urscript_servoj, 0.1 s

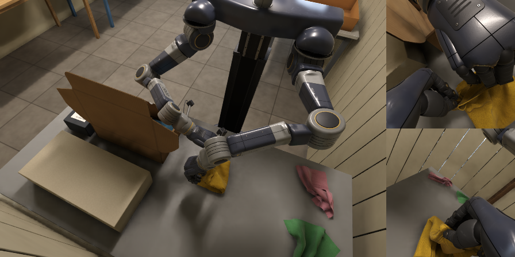R joints 49 50 -85 100 93 -61 -53, 398 -3 884, 0 34 -94, 0 94 34, 0, tips 15 38 124, 22 52 126, 3 48 125, -13 47 122, -27 49 109. L joints 12 89 -101 66 104 -65 -39, 514 0 877, 0 33 -94, 0 94 33, 0, tips 14 -41 125, 22 -50 126, 4 -52 125, -12 -47 122, -27 -49 109. Torso joints 550. Base. Camera 848 81 1642, -55 -21 -81, -40 92 4
servoj([0.8629, 0.8800, -1.4881, 1.7442, 1.6317, -1.0586, -0.9212]) # right
rq_move(255) # right
set_thumb([0.015, 0.038, 0.124]) # right
set_index([0.022, 0.052, 0.126]) # right
set_middle([0.003, 0.048, 0.125]) # right
set_ring([-0.013, 0.047, 0.122]) # right
set_little([-0.027, 0.049, 0.109]) # right
servoj([0.2050, 1.5483, -1.7623, 1.1561, 1.8191, -1.1394, -0.6797]) # left
rq_move(255) # left
set_thumb([0.014, -0.041, 0.125]) # left
set_index([0.022, -0.050, 0.126]) # left
set_middle([0.004, -0.052, 0.125]) # left
set_ring([-0.012, -0.047, 0.122]) # left
set_little([-0.027, -0.049, 0.109]) # left
set_torso([0.550])
set_base([0.000, 0.000, 0.0000])

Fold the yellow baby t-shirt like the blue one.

servoj([0.8786, 0.8680, -1.4941, 1.7330, 1.6397, -1.0668, -0.9492]) # right
set_thumb([0.020, 0.074, 0.106]) # right
set_index([0.018, 0.028, 0.115]) # right
set_middle([0.005, 0.039, 0.120]) # right
set_little([-0.028, 0.049, 0.109]) # right
servoj([0.1876, 1.5425, -1.7704, 1.1444, 1.8121, -1.1348, -0.6735]) # left
set_thumb([0.020, -0.079, 0.104]) # left
set_index([0.018, -0.029, 0.115]) # left
set_middle([0.005, -0.040, 0.119]) # left
set_little([-0.028, -0.049, 0.109]) # left
